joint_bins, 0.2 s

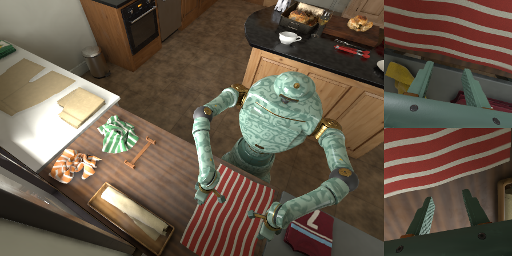R joints 120 17 -115 61 -97 91 -77, 661 -149 950, 12 0 -99, 99 -1 12, 46. L joints 120 17 -116 63 -97 90 -76, 654 143 943, 12 1 -99, -99 2 -12, 46. Torso joints 231. Base. Camera 941 -66 1920, -51 -28 -81, -50 86 2

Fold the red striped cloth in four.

116 130 125 131 130 127 130 93 117 133 126 135 129 125 129 94 128 128 128 128
